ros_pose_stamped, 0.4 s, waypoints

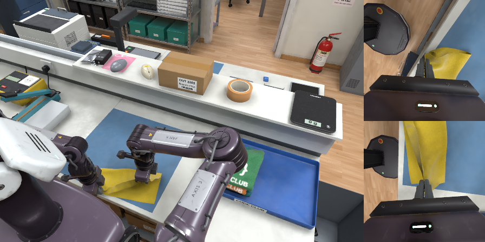R 412 29 102, 5 10 -99, 96 26 7, 2. L 326 213 16, 11 -3 -99, 90 43 9, 2. Base. Camera -15 -320 975, 64 28 -72, 40 -92 -1
right_pose: {position: {x: 0.4116, y: 0.0291, z: 0.1020}, orientation: {x: -0.608, y: -0.792, z: -0.055, w: 0.014}}
right_gripper: {position: 0.0020}
left_pose: {position: {x: 0.3256, y: 0.2132, z: 0.0165}, orientation: {x: 0.532, y: 0.845, z: 0.018, w: 0.054}}
left_gripper: {position: 0.0020}
base: {forward: 0.0000, left: 0.0000, turn_left: 0.000}

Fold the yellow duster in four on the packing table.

right_pose: {position: {x: 0.4115, y: 0.0289, z: 0.1021}, orientation: {x: -0.608, y: -0.792, z: -0.055, w: 0.013}}
right_gripper: {position: 0.0000}
left_pose: {position: {x: 0.3280, y: 0.2139, z: 0.0167}, orientation: {x: 0.532, y: 0.845, z: 0.018, w: 0.054}}
left_gripper: {position: 0.0000}
base: {forward: 0.0000, left: 0.0001, turn_left: 0.000}
